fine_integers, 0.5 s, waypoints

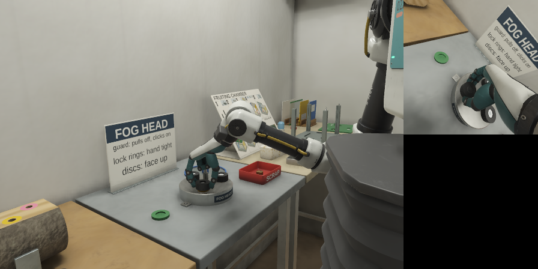R 440 -304 917, 1 1 -100, 99 -13 1, 34, tips 16 22 124, 24 72 125, 6 71 125, -10 40 59, -21 40 53. Camera 228 472 1234, 26 -94 -21, -97 -26 -3
43982,-30444,91742,-23571,-20739,-171,3432,1576,2214,12422,2389,7212,12512,574,7081,12480,-988,3998,5896,-2125,3967,5321

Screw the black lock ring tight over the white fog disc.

44036,-30444,91773,-29784,-10032,23,2040,1773,3836,12026,2285,6357,12337,551,6292,12220,-958,4156,5611,-2094,4029,5253
